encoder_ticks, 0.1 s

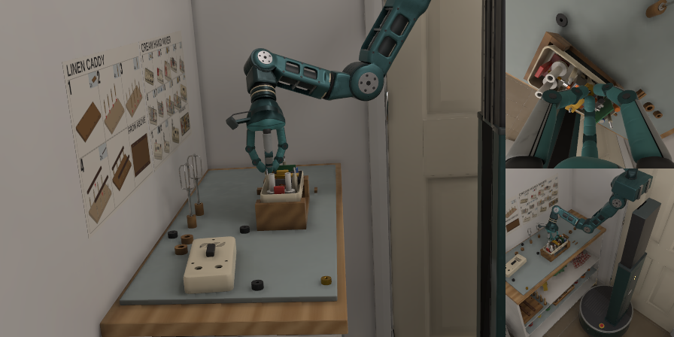R joints -18 26 86 40 -100 111, 485 204 134, 0 -1 -100, 14 -99 1, 9, tips 0 -11 152, 14 8 154, -11 6 153. Torso joints 838. Base. Camera 333 1718 527, 12 -96 -25, -99 -10 -8
1841,2343,3024,2500,905,3316,9,0,-11,152,14,8,154,-11,6,153,838,0,0,2048

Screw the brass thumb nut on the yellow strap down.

1838,2325,3039,2480,951,3371,7,0,-12,153,11,7,153,-10,6,152,838,0,0,2048
